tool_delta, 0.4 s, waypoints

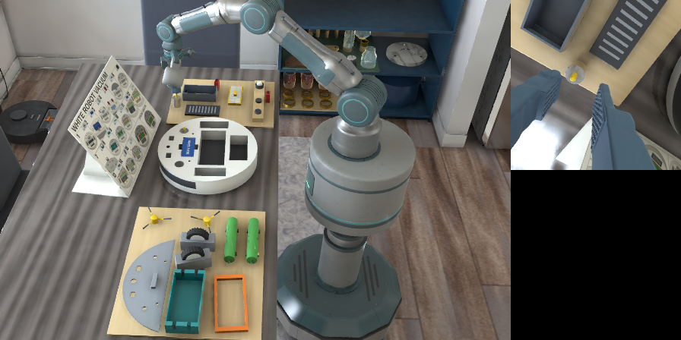R -271 1239 1801, 0 100 -1, 23 -1 -97, 40. Base. Camera 2103, 1 67 74, 100 -2 0

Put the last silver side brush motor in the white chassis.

R501484509501500496500 B500500500
